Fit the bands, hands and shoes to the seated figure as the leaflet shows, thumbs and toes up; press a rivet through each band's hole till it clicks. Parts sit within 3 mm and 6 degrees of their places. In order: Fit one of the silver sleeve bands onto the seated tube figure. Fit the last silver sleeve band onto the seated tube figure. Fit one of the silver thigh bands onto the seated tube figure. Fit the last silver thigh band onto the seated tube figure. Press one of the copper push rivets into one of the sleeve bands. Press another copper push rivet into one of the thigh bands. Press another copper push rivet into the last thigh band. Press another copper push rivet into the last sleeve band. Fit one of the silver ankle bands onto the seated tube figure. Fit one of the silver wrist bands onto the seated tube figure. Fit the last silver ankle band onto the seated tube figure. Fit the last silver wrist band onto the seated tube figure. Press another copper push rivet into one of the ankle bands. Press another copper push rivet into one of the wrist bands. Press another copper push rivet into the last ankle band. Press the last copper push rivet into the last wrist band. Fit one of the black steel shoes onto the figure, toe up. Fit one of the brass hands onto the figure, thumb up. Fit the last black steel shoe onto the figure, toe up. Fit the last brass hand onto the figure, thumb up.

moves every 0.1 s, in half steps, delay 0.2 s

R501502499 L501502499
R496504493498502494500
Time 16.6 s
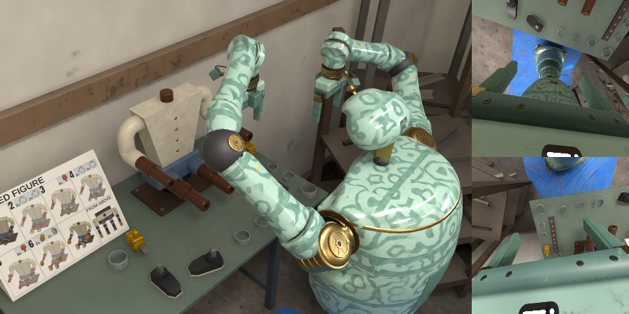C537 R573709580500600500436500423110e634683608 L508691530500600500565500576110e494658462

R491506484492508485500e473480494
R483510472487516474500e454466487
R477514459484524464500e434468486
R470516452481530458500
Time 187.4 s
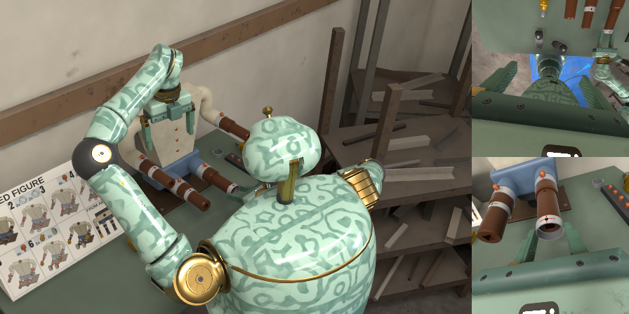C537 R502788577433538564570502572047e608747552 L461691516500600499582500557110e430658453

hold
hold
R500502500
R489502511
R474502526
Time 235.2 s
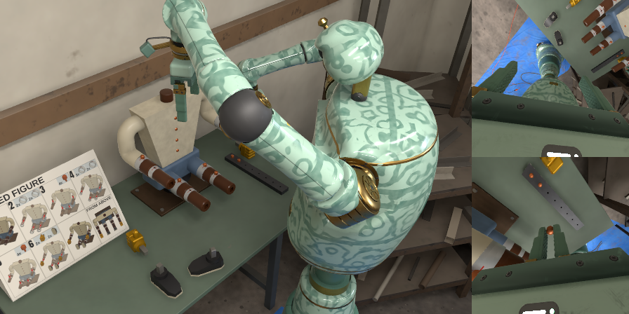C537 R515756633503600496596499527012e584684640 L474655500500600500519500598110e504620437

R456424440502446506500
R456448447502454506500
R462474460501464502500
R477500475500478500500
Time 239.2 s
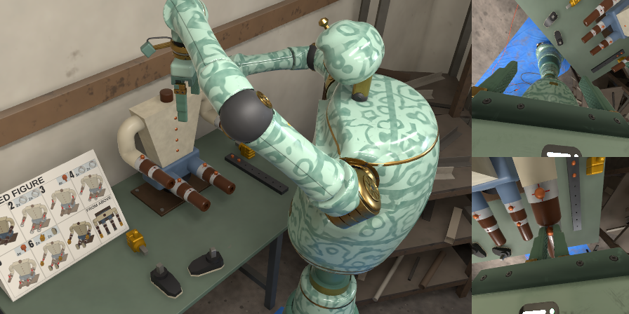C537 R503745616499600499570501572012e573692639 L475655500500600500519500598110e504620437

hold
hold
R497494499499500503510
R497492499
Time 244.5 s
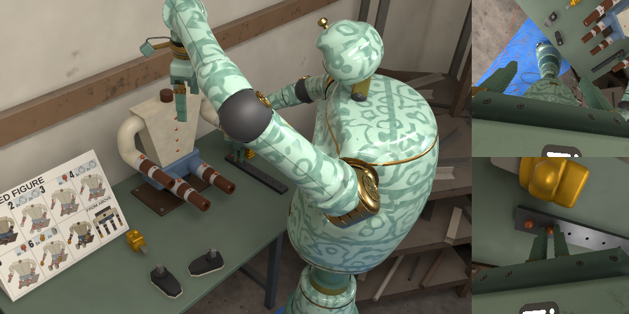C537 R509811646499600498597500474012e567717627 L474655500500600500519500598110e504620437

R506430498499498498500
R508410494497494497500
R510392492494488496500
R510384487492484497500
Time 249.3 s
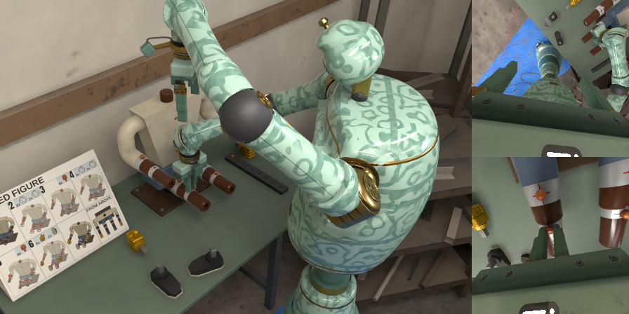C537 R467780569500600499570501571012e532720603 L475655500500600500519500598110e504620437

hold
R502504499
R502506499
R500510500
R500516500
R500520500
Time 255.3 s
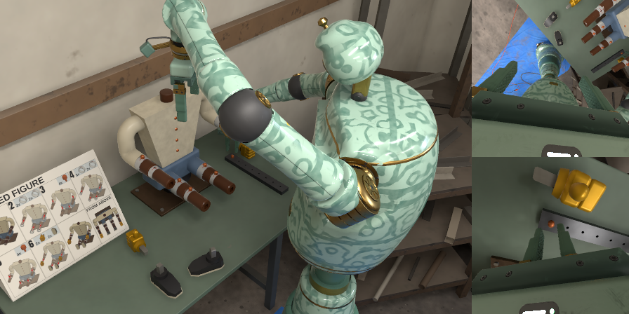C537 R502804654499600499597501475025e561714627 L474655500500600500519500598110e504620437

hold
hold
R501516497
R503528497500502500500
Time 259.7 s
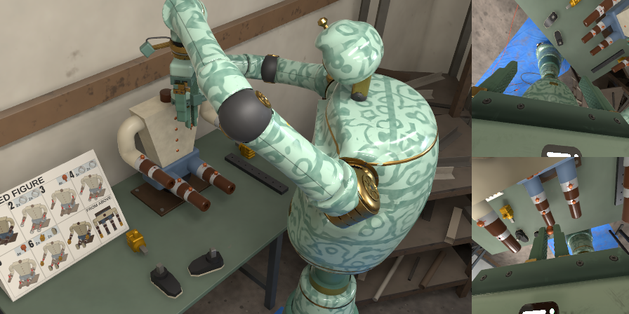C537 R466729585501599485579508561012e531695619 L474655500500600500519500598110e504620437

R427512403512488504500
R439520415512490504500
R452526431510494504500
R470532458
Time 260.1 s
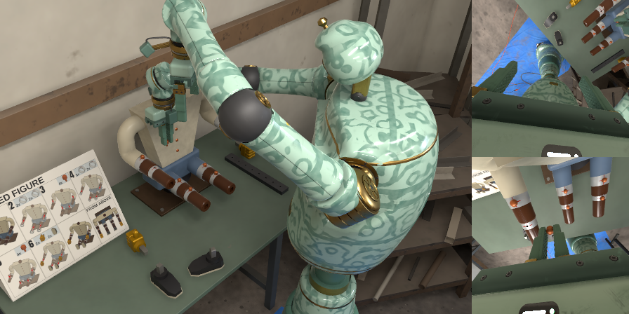C537 R449731564502600493572504569012e513693597 L474655500500600500519500598110e504620437

R486534482
R494524496501500502500
R498510501
hold
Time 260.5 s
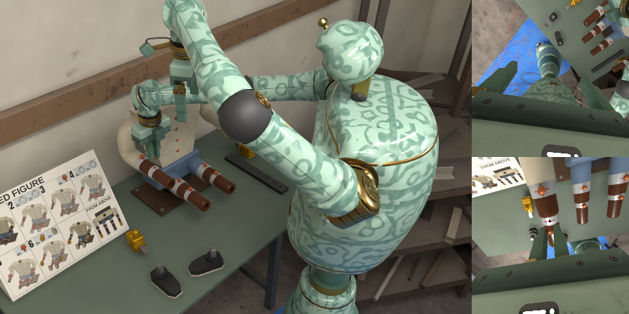C537 R442737553501600498570501571012e508693583 L474655500500600500519500598110e504620437

hold
hold
hold
R503502501
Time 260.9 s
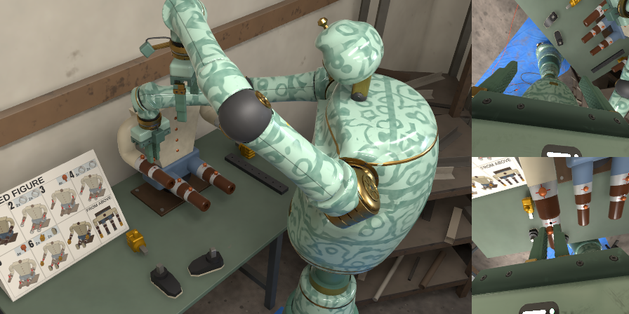C537 R442738553500600498570501572012e508694582 L474655500500600500519500598110e504620437

hold
R503502501
hold
hold
R500504500500500500494
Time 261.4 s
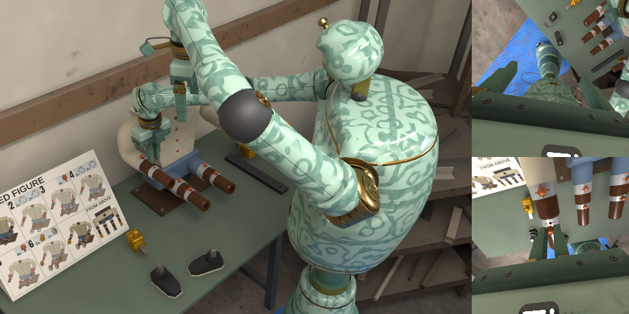C537 R442738554500600498570501571012e508694583 L474655500500600500519500598110e504620437

R502506499500500500494
R501510497500500500494
R502512499
R502514499
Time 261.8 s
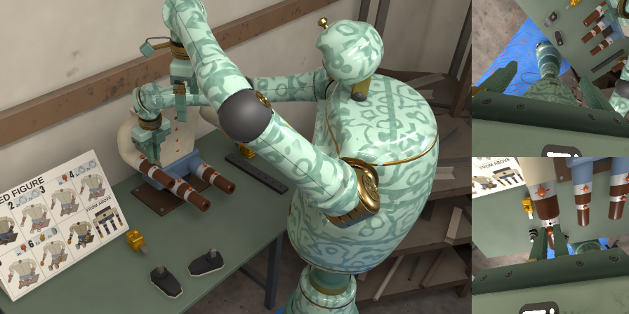C537 R442738554500600498570501571012e508694583 L474655500500600500519500598110e504620437

R502512499
R502512499
R502512499
R500512500
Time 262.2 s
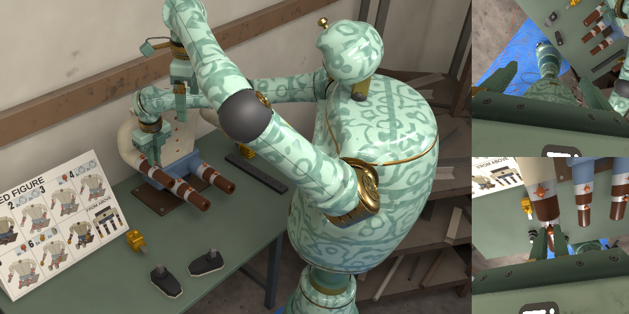C537 R442741553500600498570501571012e508695583 L474655500500600500519500598110e504620437

R500512500
R502512499
R502514499
R500512500
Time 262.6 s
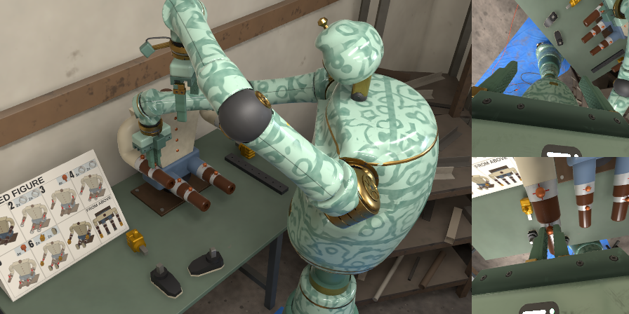C537 R442743553500600498570501571012e509696582 L474655500500600500519500598110e504620437

R500508500
hold
hold
R500506500
R500508500
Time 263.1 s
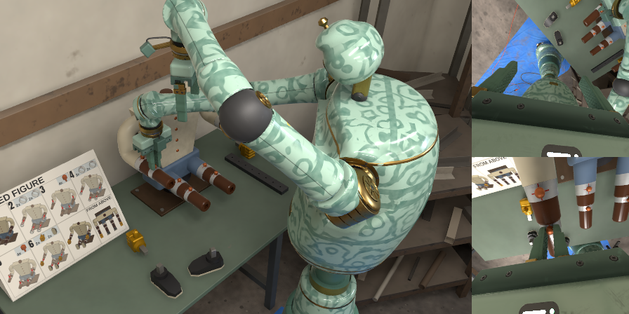C537 R442744553500600498570501571012e509697582 L475655500500600500519500598110e504620437

R500512500
R500516500
R500520500
R500524500
R500522500499500498500
hold
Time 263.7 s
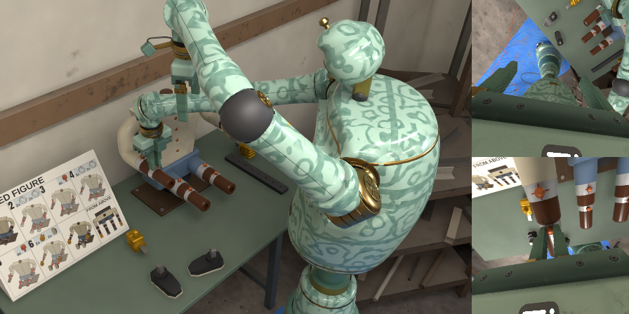C537 R442745553499600498570502571012e509697582 L475655500500600500519500598110e504620437

R500520500
hold
R500518500
R500508500
R500498500
R500496500
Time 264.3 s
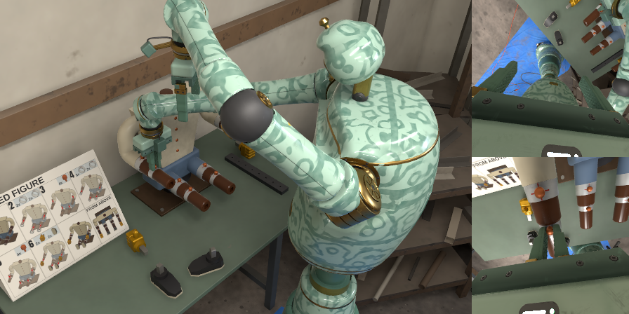C537 R442745553500600498570501572012e509698582 L475655500500600500519500598110e504620437

hold
hold
R500494500500500500510
R500492500
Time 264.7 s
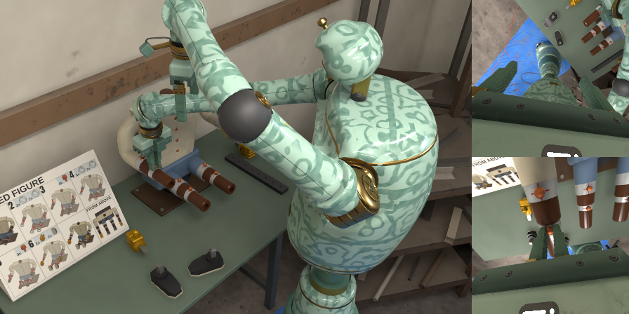C537 R442745553501600498570501572012e509698582 L474655500500600500519500598110e504620437

R500488500
R503488501
R501474502
R501462502
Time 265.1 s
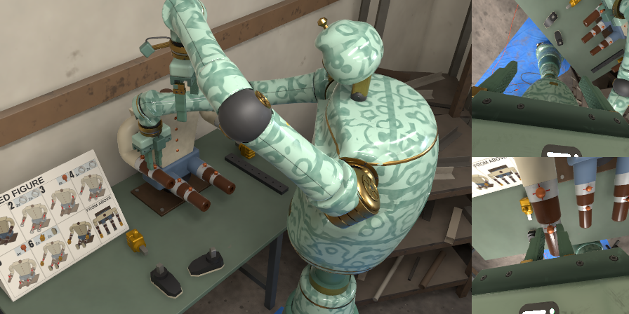C537 R442743553500600498570501572022e509697582 L474655500500600500519500598110e504620437

R502472499
hold
hold
R500502500
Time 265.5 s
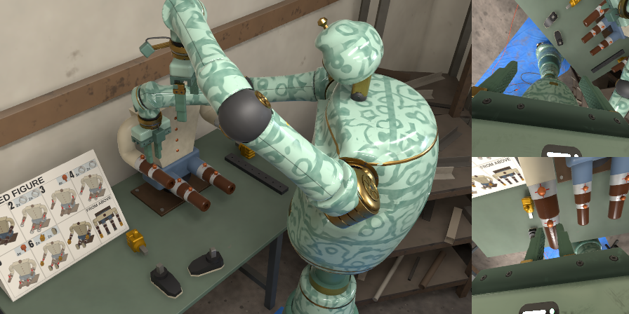C537 R442737553500600498570501572022e508694583 L474655500500600500519500598110e504620437

hold
R505502491499508503500
R511502480499520503500
R519504468499532503500
R524506458497540503510
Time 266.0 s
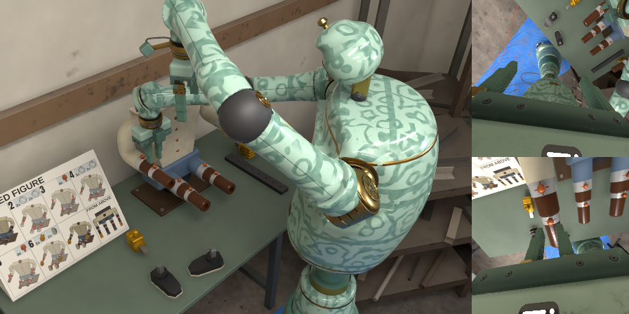C537 R443737552499600498573502568022e508694583 L474655500500600500519500598110e504620437

R529512451497548503500
R535516449496552502511
R538524450496554502500
R540530451497556503512
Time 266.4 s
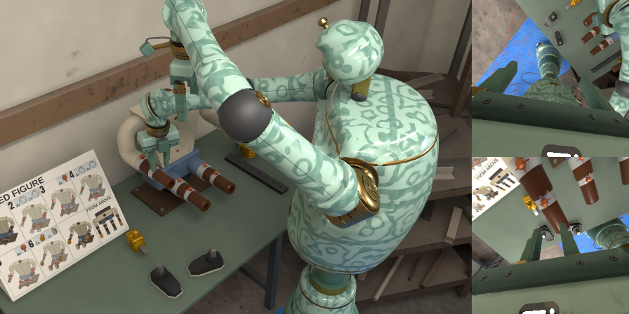C537 R448738543497600497591504542043e509696585 L474655500500600500519500598110e504620437

R541538453499558503500
R541544453498560501511
R540552455498560501500
R542560461498560501506
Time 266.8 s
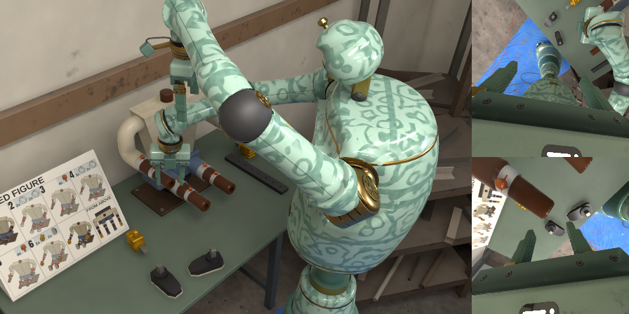C537 R456745533494600498600506501066e511699586 L474655500500600500519500598110e504620437

R543570467497560499500
R544580471497560497500
R546586475497560497500
R546588476497560497500
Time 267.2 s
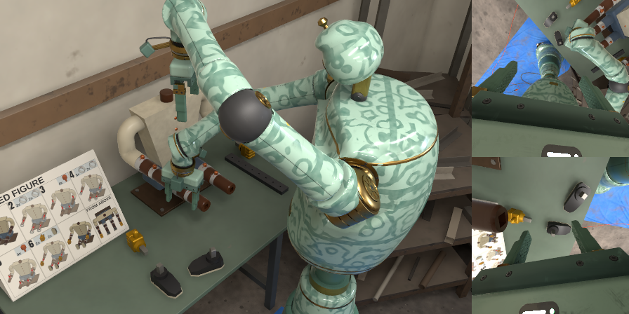C537 R465758525494600499590505457072e512705583 L474655500500600500519500598110e504620437

R547590478496560495500
R547592478496558495500
R547592478498554494500
R544588480498546496500
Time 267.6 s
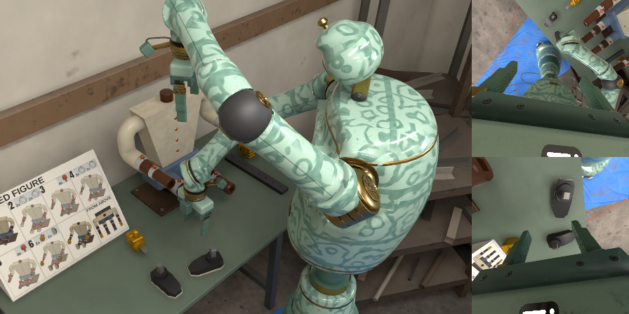C537 R475777520498600499562501422072e517715580 L474655500500600500519500598110e504620437

R530574488497528499500
R515554494498512501500
R504528498
R502510499
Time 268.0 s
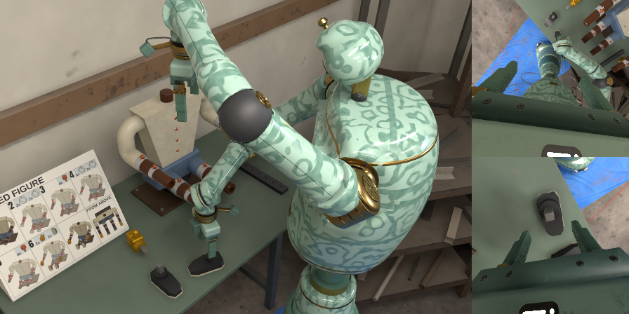C537 R482794516500600498538498408072e522724576 L474655500500600500519500598110e504620437

hold
hold
R500518500500498500500
R500536500500496500500
R502546499500494500500
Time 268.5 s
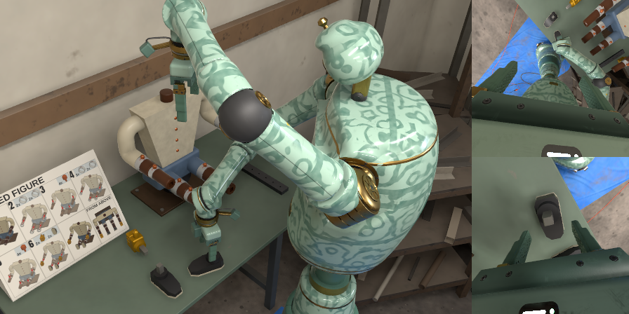C537 R483796516500600498538498407072e523726575 L474655500500600500519500598110e504620437

R502548499
R502544499
R502540499
R500538500
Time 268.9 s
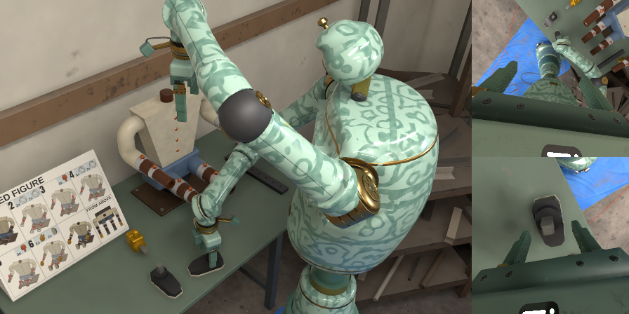C537 R483805516500600498540498409072e525728572 L474655500500600500519500598110e504620437

R500534500
R500520500
R500508500
hold
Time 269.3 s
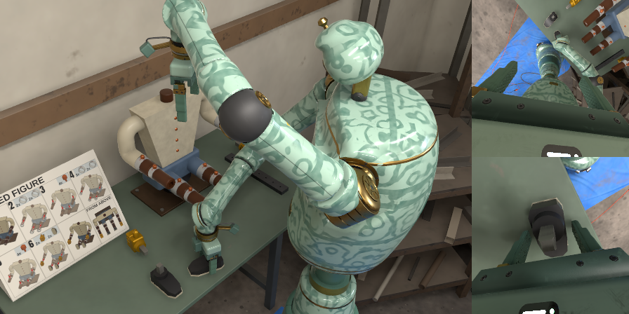C537 R483813516500600498540498408072e527730568 L474655500500600500519500598110e504620437

R500502500500498500468
hold
hold
hold
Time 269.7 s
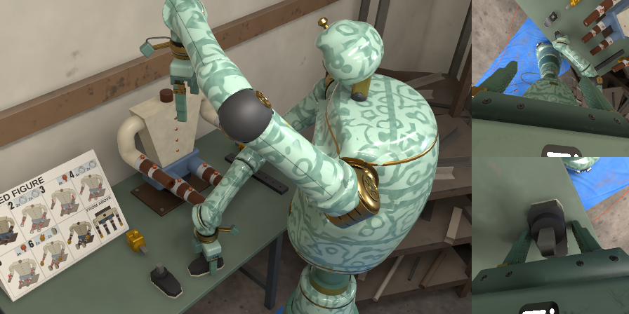C537 R483814516500600498541498409057e527731567 L474655500500600500519500598110e504620437

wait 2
R500482500
R500464500500498500500
R498460501499486498500
R498470501498472496500
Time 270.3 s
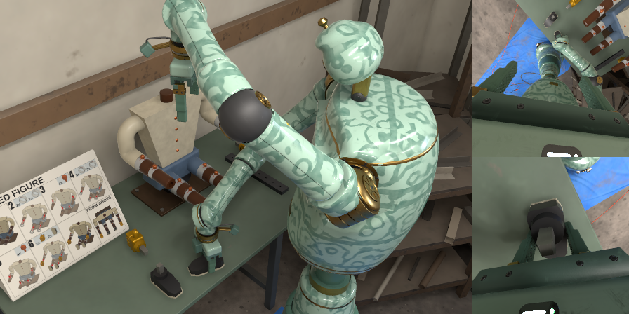C537 R483812516500600498541498409049e527730568 L474655500500600500519500598110e504620437

R497478499498458496500
R497486499498448496500
R497492499498442496500
R499494498497440497500
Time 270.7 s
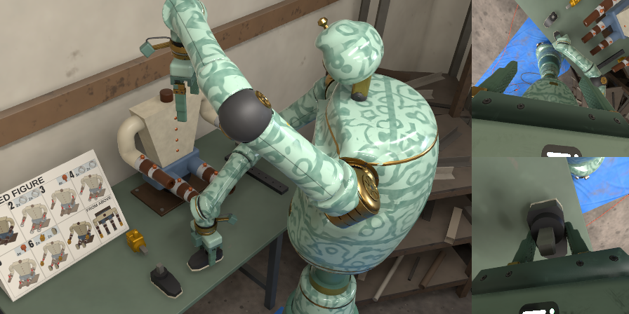C537 R482805516502600497558497418049e525728571 L474655500500600500519500598110e504620437

R500494500497440497500
R500496500497440497500
R498496501497440499500
R497496499497440499500
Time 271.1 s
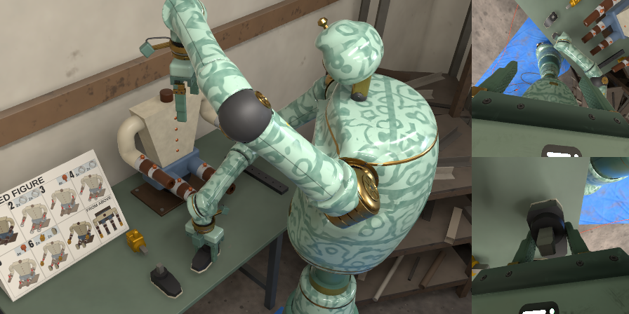C537 R482803516505600497587494451049e523726571 L474655500500600500519500598110e504620437

R497496499498440501500
R498498501498440501500
R498500501496440502500
R499500498496440502500
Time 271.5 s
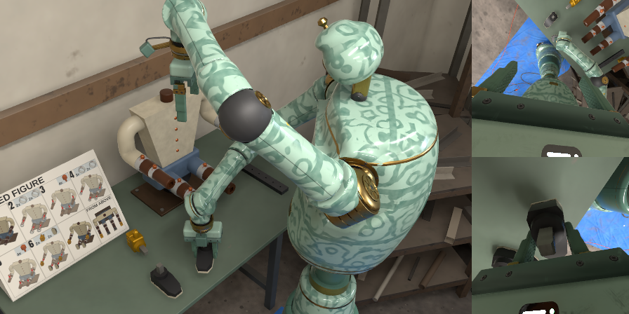C537 R482802515506600497600493494049e522725570 L474655500500600500519500598110e504620437

R499500498498440501500
R497500499498440501500
R496502502499440503500
R497502499497440503500
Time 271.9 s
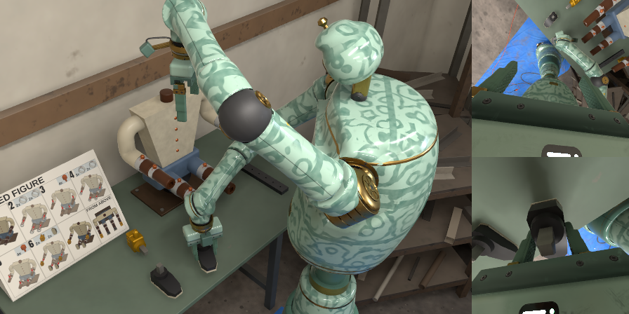C537 R481802515506600498592495539049e522725570 L474655500500600500519500598110e504620437

R497502499497440503500
R496504500497440503500
R496506500500440504500
R497508497500442504500
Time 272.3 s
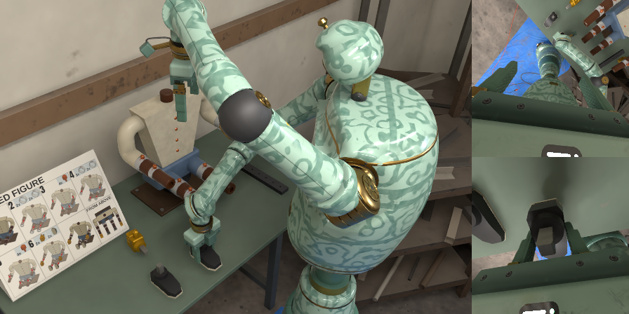C537 R481802515504600498566498575049e521724570 L474655500500600500519500598110e504620437

R497514497500450504500
R497522499499460503500
R500532500499476503500
R500538500499490503500
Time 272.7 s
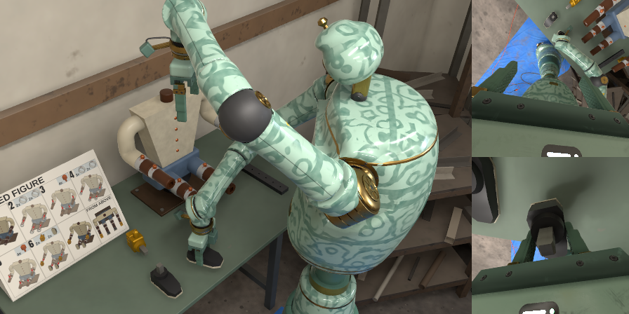C537 R479804515501600499529500596049e521724569 L474655500500600500519500598110e504620437

R500526500
hold
R502502499500500500500
hold
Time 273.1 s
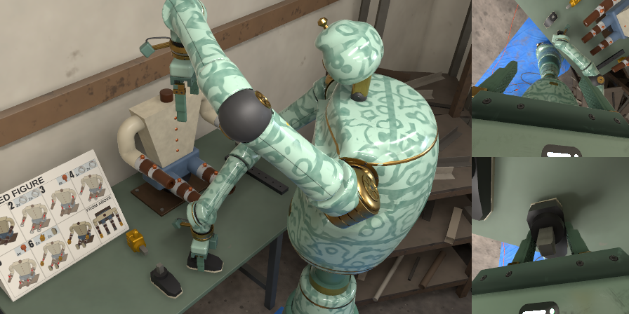C537 R479811515500600499518501598049e523726566 L474655500500600500519500598110e504620437

hold
R500504500500498500500
R500510500
R502512499
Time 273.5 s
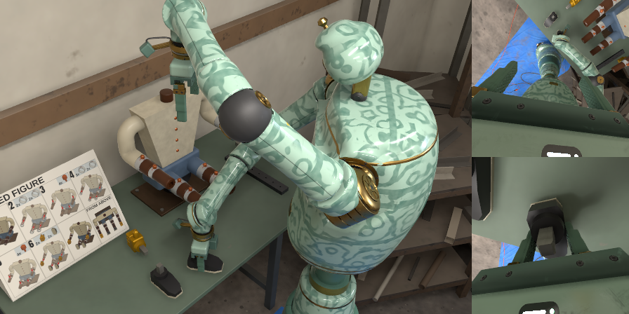C537 R479811515500600499518501598049e523727566 L474655500500600500519500598110e504620437

R502512499500498500500
R501512502
R501512502
R500500500
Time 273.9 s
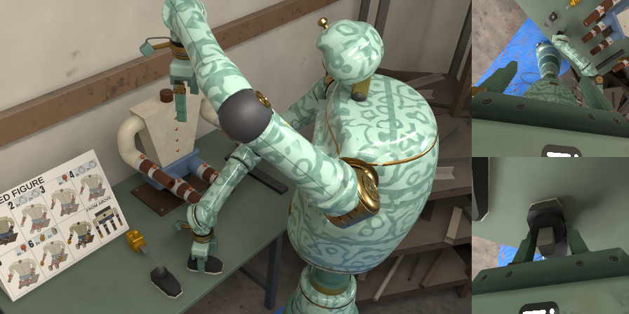C537 R479813515500600499517501599049e523727565 L474655500500600500519500598110e504620437

hold
hold
hold
hold
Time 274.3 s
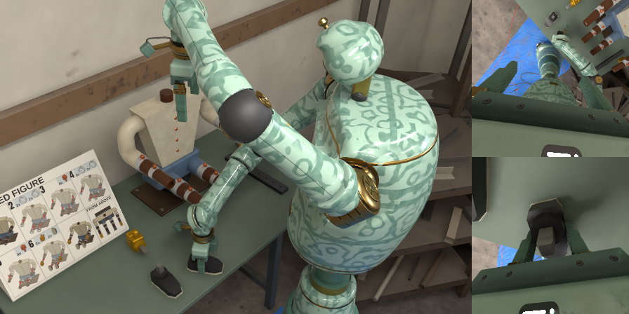C537 R479813515500600498516501599049e523727564 L474655500500600500519500598110e504620437

hold
R500502500500500500523
hold
R502502499
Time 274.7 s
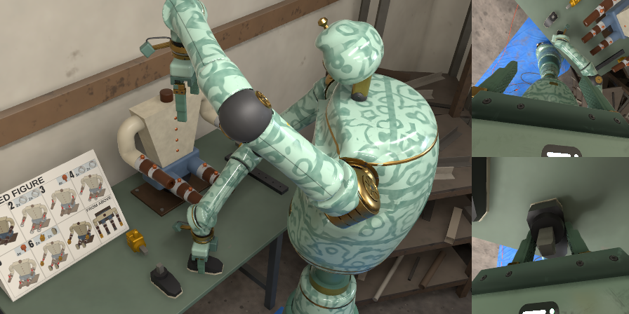C537 R479813515500600498517501599049e523727564 L474655500500600500519500598110e504620437

hold
hold
R500494500
R500478500
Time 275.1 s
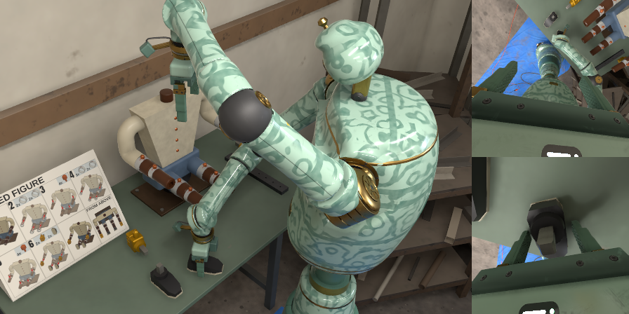C537 R480813515500600498517501599072e523727564 L474655500500600500519500598110e504620437

R500458500
R500442500
R500438500
R500442500
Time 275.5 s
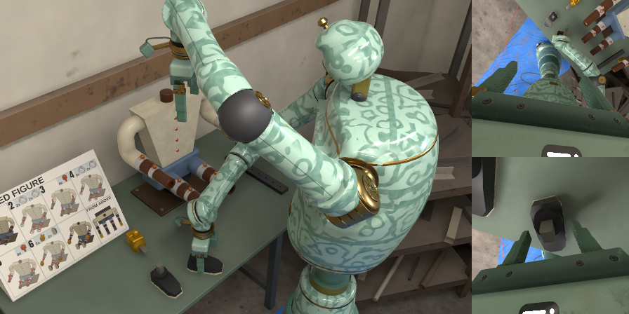C537 R480807515500600498516502599072e522726568 L474655500500600500519500598110e504620437

R500460500
hold
hold
R500502500
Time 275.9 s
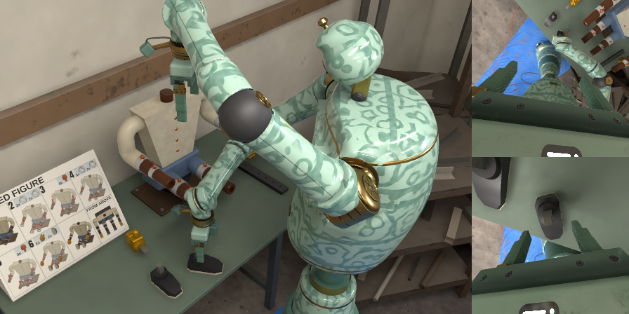C537 R480796515500600498516502599072e520722573 L474655500500600500519500598110e504620437

hold
R502504499502500506500
R502508499504500516500
R504512498510502528500
R505516496515502541500
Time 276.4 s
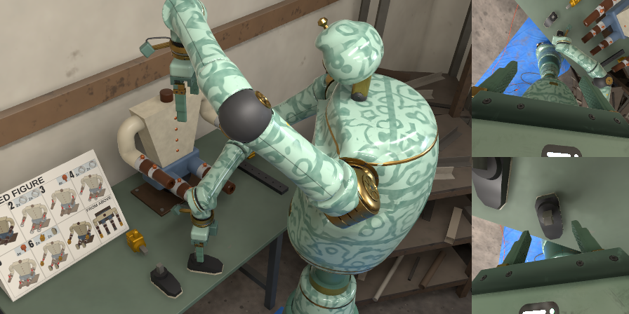C537 R480796515499600499516501599072e520722573 L474655500500600500519500598110e504620437

R507518495514502550500
R509516496512502556500
R510514498512502560500
R512512497510500561500
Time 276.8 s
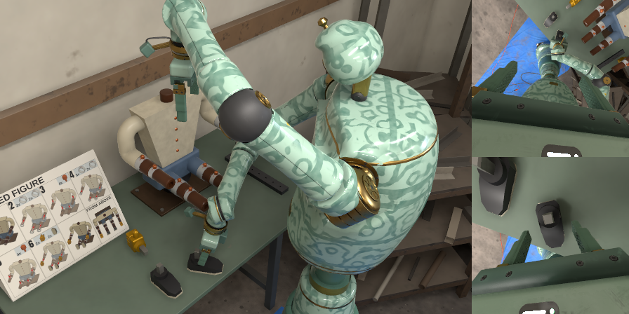C537 R480799515472596508518497598072e523725574 L474655500500600500519500598110e504620437

R514508496507498558500
R516504496505498554500
R514502498504498546500e530526483
R511502500501498534500e521518487
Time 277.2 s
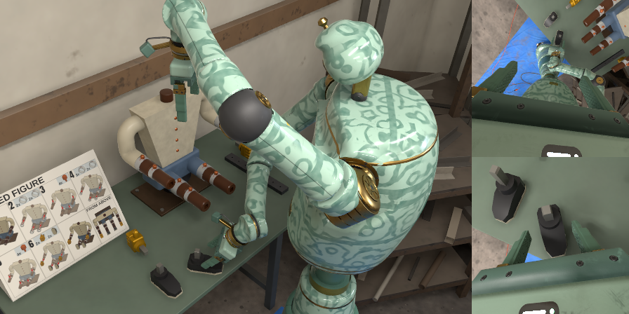C537 R483801514435574515521498598072e530733572 L474655500500600500519500598110e504620437

R506502500502498521500e512510493
R504502498501500508500
R502502499
hold
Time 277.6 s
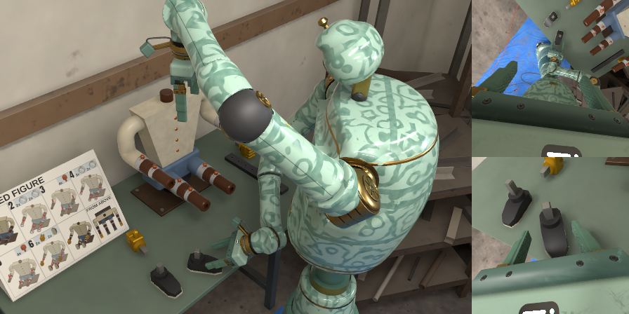C537 R485801514418555516520501598072e535737570 L474655500500600500519500598110e504620437

hold
R491512504500498500500
R477528507500494500500
R467536509500494500500
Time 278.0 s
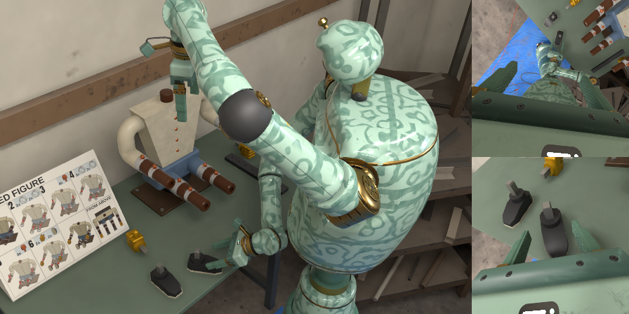C537 R485801514418554516520501598072e535738569 L474655500500600500519500598110e504620437

R464536508502496499500
R468534507502496499500
R474532504500498500500
R482522503
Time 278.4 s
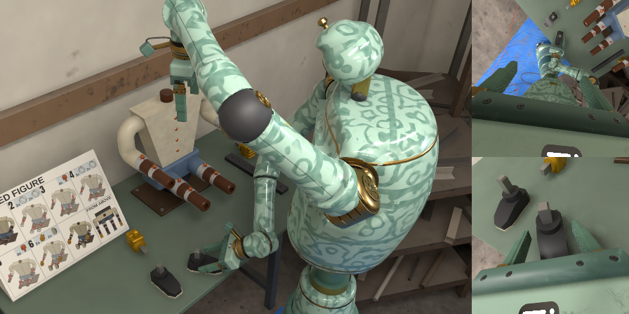C537 R478808516417554514517500599072e533736567 L474655500500600500519500598110e504620437

hold
R498504501
R500502500500500500468
hold
